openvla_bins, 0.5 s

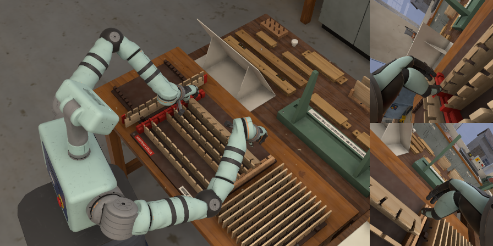R 270 75 1814, 0 62 78, 80 -47 38, 20, tips 13 23 104, 18 55 105, 3 56 105. L 26 -103 1991, 6 34 94, -76 63 -18, 23, tips 13 -22 104, 18 -57 106, 3 -57 105. Base. Camera 1585, 0 -62 -78

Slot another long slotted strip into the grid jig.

128 128 128 128 128 128 65 128 128 128 128 128 128 128 128 128 129 135 145 128 129 129 71 128 128 128 128 128 128 128 128 128 128 128 128
